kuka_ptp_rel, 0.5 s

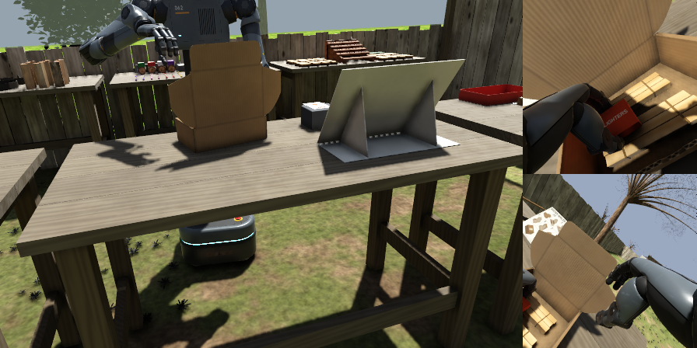R joints 28 52 -31 125 36 -50 29, 594 -86 1151, 36 25 -90, 74 51 44, 54, tips 17 11 124, 27 82 125, 6 82 125, -16 82 121. L joints 9 12 -34 99 -15 -78 63, 553 116 897, 3 -7 -100, -92 -38 0, 50, tips 17 -12 124, 26 -78 124, 6 -79 125, -15 -79 121. Torso joints 766. Base. Camera 1875 62 1249, -91 10 -39, 13 99 -4

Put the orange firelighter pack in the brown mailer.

R: GRIP(53.6)
L: PTP_REL {A1 -0.13, A2 0.00, A3 -0.07, A4 -0.45, A5 -0.12, A6 0.53, A7 0.19}
L: GRIP(35.4)
L: SET_thumb({thumb_x -0.7, thumb_y 5.5, thumb_z 0.9})
L: SET_index({index_x 1.0, index_y -3.5, index_z 0.7})
L: SET_middle({middle_x 0.0, middle_y -1.0, middle_z 0.4})
